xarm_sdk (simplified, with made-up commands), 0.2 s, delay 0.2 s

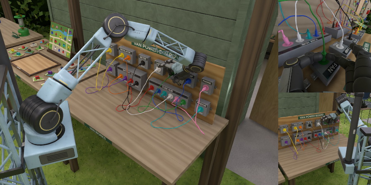R 808 277 265, -14 75 -65, -34 58 74, 6, tips 0 -18 158, 30 88 178, 0 11 161, -30 88 179. Base. Camera 178 -888 985, 29 79 -54, 94 -34 1
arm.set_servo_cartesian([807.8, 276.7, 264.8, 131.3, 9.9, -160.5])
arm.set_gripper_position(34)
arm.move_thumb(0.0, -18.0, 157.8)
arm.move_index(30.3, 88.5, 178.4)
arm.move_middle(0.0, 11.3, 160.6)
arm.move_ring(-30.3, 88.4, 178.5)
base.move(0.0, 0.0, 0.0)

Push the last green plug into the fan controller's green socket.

arm.set_servo_cartesian([807.0, 276.4, 265.2, 131.3, 9.9, -160.6])
arm.set_gripper_position(0)
arm.move_thumb(0.0, 3.5, 142.8)
arm.move_index(30.3, 93.2, 176.4)
arm.move_middle(0.0, -22.2, 133.0)
arm.move_ring(-30.3, 92.8, 176.5)
